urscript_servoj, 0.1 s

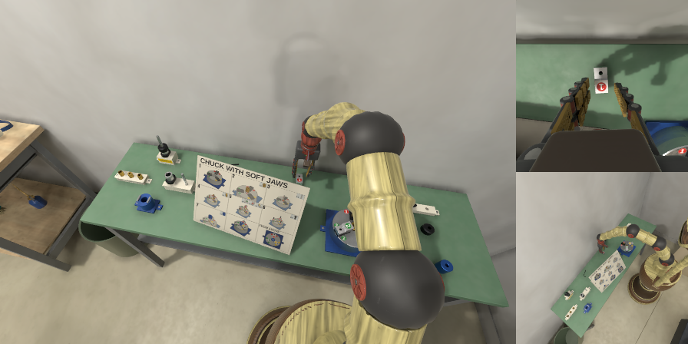R joints -12 34 30 71 1 45 8, 691 145 74, 0 1 -100, 6 -100 -1, 48. Torso joints 319. Base. Camera 52 209 921, 57 12 -81, 21 -98 0
servoj([-0.2118, 0.5980, 0.5158, 1.2358, 0.0119, 0.7804, 0.1413])
rq_move(163)
set_torso([0.319])
set_base([0.000, 0.000, 0.0000])

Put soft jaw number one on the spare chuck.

servoj([-0.2122, 0.6030, 0.5179, 1.2341, 0.0120, 0.7751, 0.1417])
set_base([0.000, 0.000, 0.0001])
